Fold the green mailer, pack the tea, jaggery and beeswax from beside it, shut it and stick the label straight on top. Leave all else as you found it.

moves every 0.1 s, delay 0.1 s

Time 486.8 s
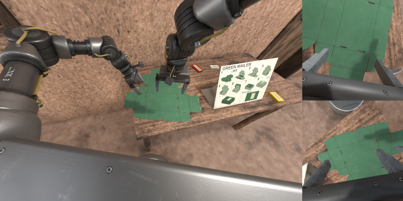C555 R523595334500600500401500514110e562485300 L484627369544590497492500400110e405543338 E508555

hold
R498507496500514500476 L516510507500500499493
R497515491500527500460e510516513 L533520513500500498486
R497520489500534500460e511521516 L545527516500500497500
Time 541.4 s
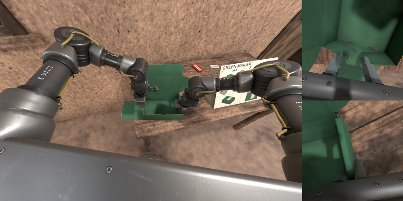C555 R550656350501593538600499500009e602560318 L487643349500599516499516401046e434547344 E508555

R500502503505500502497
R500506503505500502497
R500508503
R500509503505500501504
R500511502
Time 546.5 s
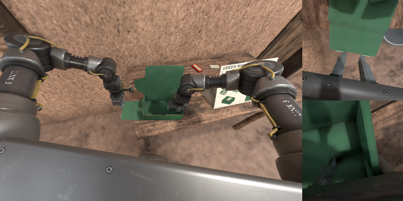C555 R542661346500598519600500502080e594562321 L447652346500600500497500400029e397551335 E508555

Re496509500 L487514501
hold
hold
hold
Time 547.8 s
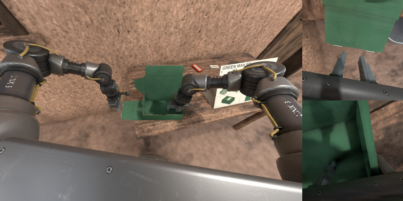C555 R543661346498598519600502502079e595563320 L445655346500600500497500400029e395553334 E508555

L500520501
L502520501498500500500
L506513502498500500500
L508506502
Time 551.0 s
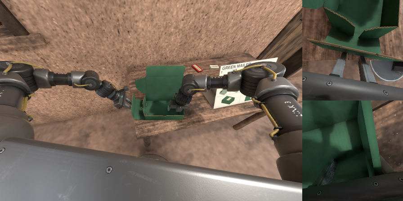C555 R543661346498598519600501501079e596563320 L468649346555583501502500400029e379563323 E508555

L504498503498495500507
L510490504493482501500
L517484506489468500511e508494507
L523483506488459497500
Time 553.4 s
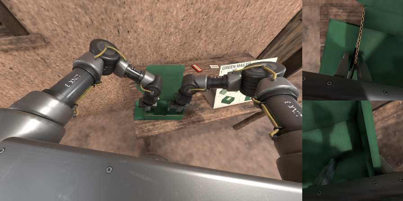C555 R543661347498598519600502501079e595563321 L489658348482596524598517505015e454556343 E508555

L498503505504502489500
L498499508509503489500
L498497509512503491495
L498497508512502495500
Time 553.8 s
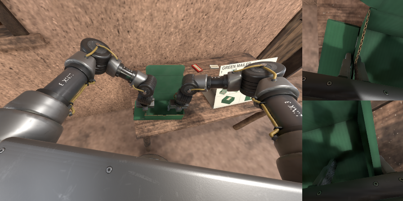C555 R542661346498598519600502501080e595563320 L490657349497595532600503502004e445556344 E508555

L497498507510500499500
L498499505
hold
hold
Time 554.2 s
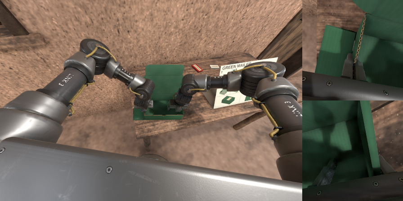C555 R542661346497598519600503501080e595563320 L489656350499591541600500502003e446556343 E508555

L498498503500500500515
L498492503500500500517
L498478503
L498467500
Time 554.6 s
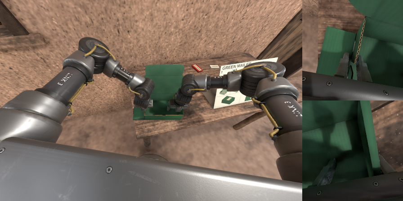C555 R542661346498598519600502501080e596563320 L489653350499591542600500502020e446553344 E508555

L494460496497502495500e478465502
L487461490494504490492
L472469488494506485500
L461480487496507482488
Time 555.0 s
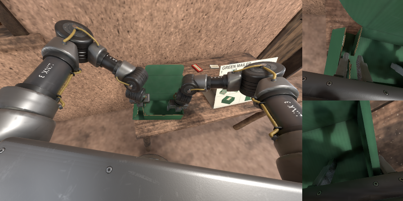C555 R542661346497598519600503501080e595563320 L484637347512592537599489497017e428541344 E508555

L454486487497508480500
L456488488498507481500
L470492493499505488500
hold
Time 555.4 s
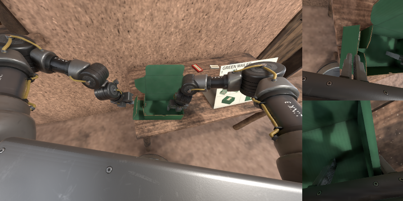C555 R543661346498598519600502501079e597563320 L468632342536587533593466489006e386548329 E508555

hold
hold
L499501502
hold
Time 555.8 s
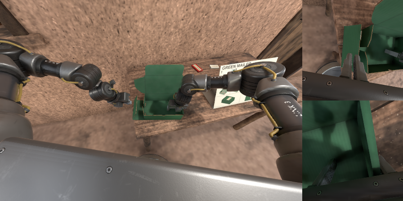C555 R542661346497598519600503501080e595563320 L467632341536587532593465489006e384548328 E508555

L500501502
L497510498496500496509
L489526491491501488500
L478540485487503483517
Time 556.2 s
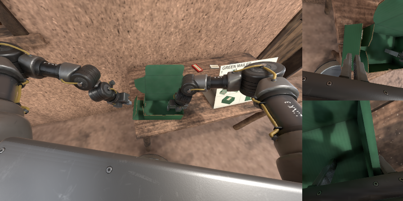C555 R541661346497598519600503501080e595563320 L465636340542587527591459490015e377553323 E508555

L474544484485503481500e453536451
L478543485486504481506e470528462
R503512500 L486543486487503483500e485525476
L496545487489502486500
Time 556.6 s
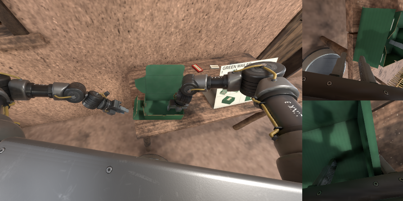C555 R542661346498598519600502501080e596563320 L458653333563577509577437496030e364566308 E508555

L508546490491501489500
L516538494494501493500
L519521498
L517507501
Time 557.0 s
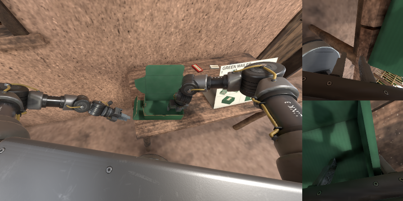C555 R542661346497598519600502501080e596563320 L462667330572570501570428501030e370577310 E508555

L513501501
L507498501
L503496501
L504494503
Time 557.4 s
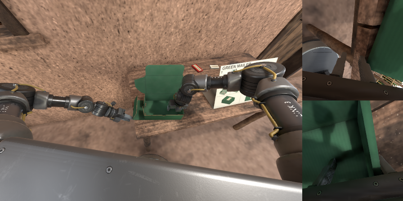C555 R543661346498598519600502501080e596563320 L466667329571570501570429501029e371578311 E508555

L506492504
L508488512502500500500
L510481524505500499500
L506485525505500500500e503491507
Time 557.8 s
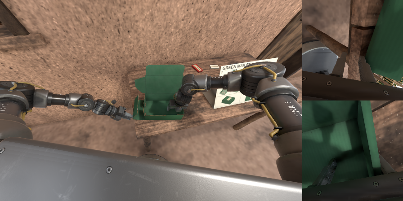C555 R543661346498598519600502501080e596563320 L468663333571571503571429499030e372576313 E508555

L503492517e502493505
Le501498502
hold
hold
L506490515506499501500
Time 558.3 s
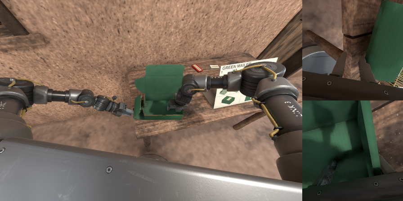C555 R542661346498598519600502501080e596563320 L468660337571570505571429497030e372574314 E508555

L511480527512499502500
L518475529515500502500
L522478523515500503500
L525481516514499503500
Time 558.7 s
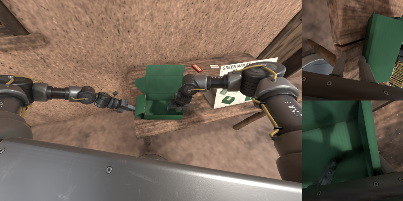C555 R542661346497598519600502501080e596563320 L473653345569571516572432487030e374571317 E508555

L525484514513498504500e516497515
L521490510509498504500e517497515
L516493507506498503506
L513488505503499501500
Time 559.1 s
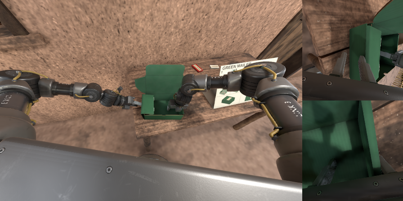C555 R542661346497598519600502501080e596563320 L481647349565571528576439478030e380570322 E508555

L514483503501500501504
L518485502500498504500
L519492501500497508500
L514497500500498507500
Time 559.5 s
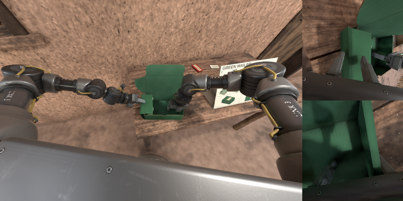C555 R543661346498598519600502501080e596563320 L488642350561573531579443479039e388567328 E508555

L505500501
hold
hold
hold
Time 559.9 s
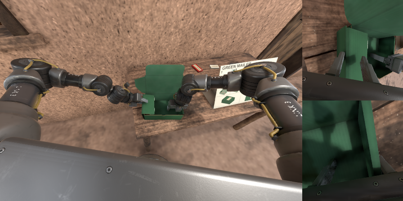C555 R543661346498598519600502501080e596563320 L490641350557576532582447480039e390565330 E508555

hold
L508501503499498505517
L514502504499496511518
L518511503497494518500
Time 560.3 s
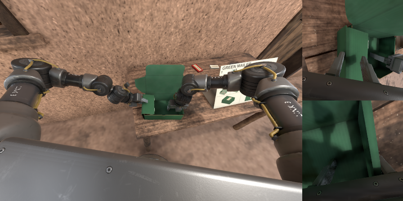C555 R543661346498598519600502501079e596563320 L491641350554578532584450481039e398563334 E508555

L514522501495492524514e585477531
L509528499494490529500e600479526
L504528499494489532497e606487514
L499526499494490531500e594496503
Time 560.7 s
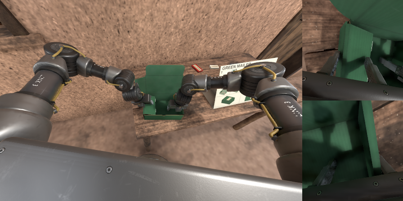C555 R542661346498598519600502501080e596563320 L495649349522593531598479494059e433556344 E508555

L496521500494492527486
L492518500495494520500
L494516500496496513490e533507494
L494514501498498507485e515504497
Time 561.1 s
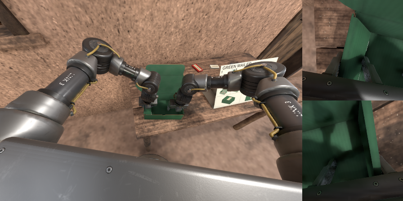C555 R543661347498598519600502501079e596563321 L492655349487596525599513504040e454556343 E508555

L497512501499499502490e505502499
L495512501499500501490e498506500
L494512502500500500490e496508500
L495511502500501497490e489507501
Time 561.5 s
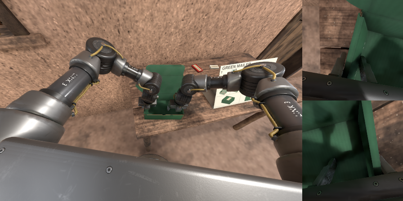C555 R542661347498598520600502501080e596563321 L491656349487596524599513504029e451555344 E508555

L496510503502501494490
L496507506507502493490
R502512500 L495503508511502494490
L495502509513500498491
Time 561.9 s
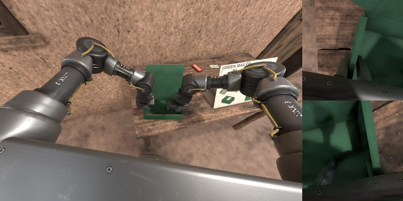C555 R542661347497598519600502501080e596563321 L490656349499596528600501501017e443555344 E508555

L498501510512499501493
hold
hold
hold
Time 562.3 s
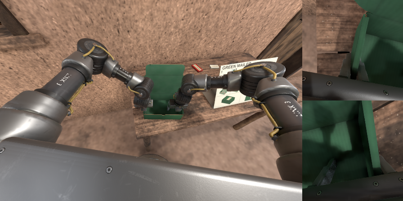C555 R542661347497598519600503500080e595563321 L489656350500592540600500500009e444556344 E508555

L500505504503500500497
R503512499 L500508503503500500497
L500512503
L500515503502500500504
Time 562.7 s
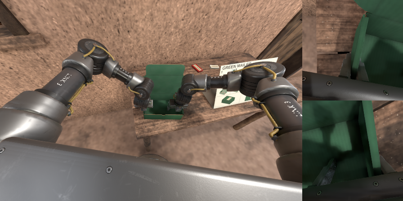C555 R542661347498598519600502500080e595563321 L490656351500591541600500500009e444556344 E508555

R503512499499499496500 L500517503
L500519503
L500519503
L499513504
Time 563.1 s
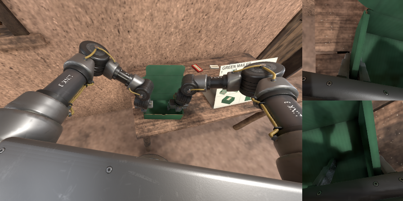C555 R542661347498598520600502500080e595563321 L490658350500592540600500499013e445558344 E508555

L499513505503499500497
hold
hold
hold
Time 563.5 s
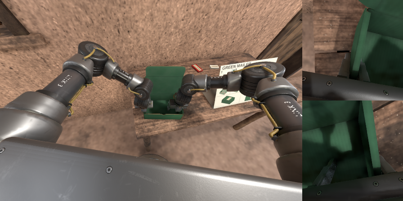C555 R542661347498598520600502500080e596563321 L490658350501592538600499499010e444558344 E508555

hold
hold
L500513506505499500496
R503512499
L500514506
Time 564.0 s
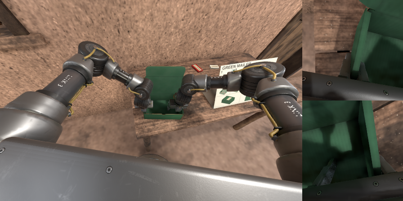C555 R542661347498598520600502500080e596563321 L490658350501592538600500500009e444558344 E508555

L500515506505500500500
hold
L500515506505500500507
L498514506
L497514506505499502512
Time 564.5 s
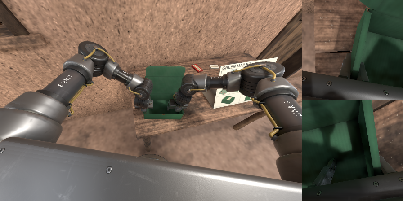C555 R542661347498598520600502500080e595563321 L490658350501593538600499499016e444559344 E508555

L495514506505497505500
L495514506506496508503
L496515506506495510500
R503512500 L496515505506495510500
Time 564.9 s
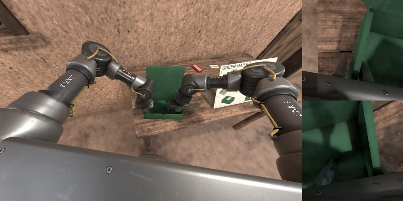C555 R542661347498598520600502500080e596563321 L488659350492592537600508502024e449559344 E508555

L499516505
R503512499
L501517506
hold
hold
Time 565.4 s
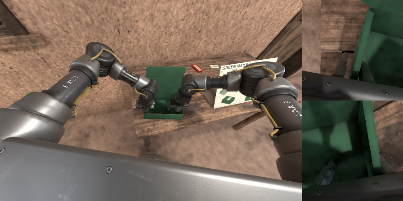C555 R543661347498598520600502500080e596563321 L488659350490592537599511502024e451559344 E508555

L502505508507497500512
L504495509506499497530e503494500
L506492508502500494500
L506492503498502492500
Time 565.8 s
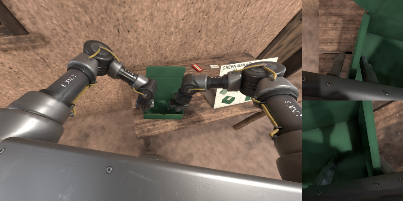C555 R542661346497598519600503501080e595563320 L489657351495592538600505501051e448556343 E508555

L503494499497502494500
R503512499 L501497500499501497500
hold
hold
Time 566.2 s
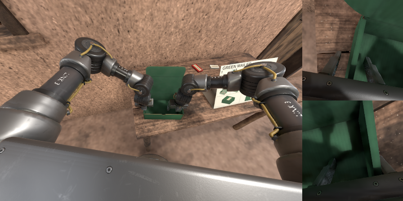C555 R542661346498598519600502501080e596563320 L490655350501593536600499499054e443555344 E508555

hold
hold
L499502501
hold
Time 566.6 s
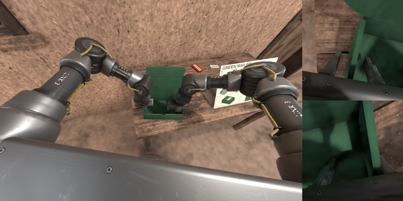C555 R542661346498598519600502501080e596563320 L490655350501593536600499499054e443555344 E508555

hold
R503512499 L500502501
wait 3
R503488499 L501478501
R503464500 L499456502
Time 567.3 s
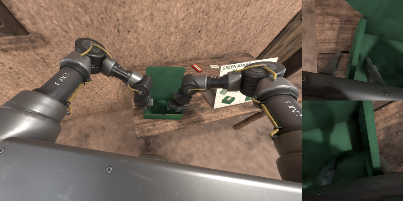C555 R543660345498598518600501501080e596562320 L490653350501593536600499500054e443554343 E508555

R501442502 L492447503
R499437498e500452502 L481458503e489477499
R490442490e490448502 L464476507e462478498
R479451483500500499504e480449503 L450493511e446487495
